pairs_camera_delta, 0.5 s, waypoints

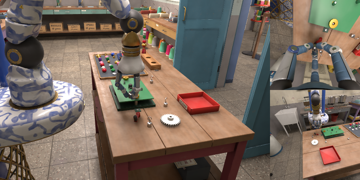R -15 15 774, -2 90 44, 100 2 -1, 11, tips 0 -14 146, 11 6 146, -12 7 146. Base. Camera 1300, 2 -90 -44

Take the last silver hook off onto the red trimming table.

position x=+4 y=+91 z=-58 rotation rx=-1.0 ry=+46.4 rz=+22.8 grip=-11 thumb thumb_x=+0 thumb_y=+9 thumb_z=-4 index index_x=-9 index_y=-5 index_z=-5 middle middle_x=+10 middle_y=-7 middle_z=-6 | base forward=+0 left=+0 turn_left=+0.0
